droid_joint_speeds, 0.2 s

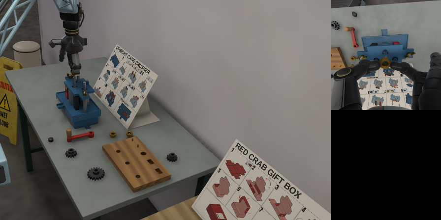R joints -34 48 19 84 -19 51 -24, 594 556 247, 1 0 -100, 12 99 0, 23, tips 0 -26 158, 30 118 163, 0 20 161, -30 118 163. Torso joints 596. Base. Camera 86 -879 973, 51 69 -52, 83 -54 10

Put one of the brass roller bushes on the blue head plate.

[0.00, 0.03, -0.01, 0.01, -0.01, -0.03, 0.01, 0.95, 0.000, 0.000, 0.000, 0.000, 0.000, 0.000, 0.000, 0.000, 0.000, 0.000, 0.000, 0.000, 0.000, 0.000, 0.000, 0.00]
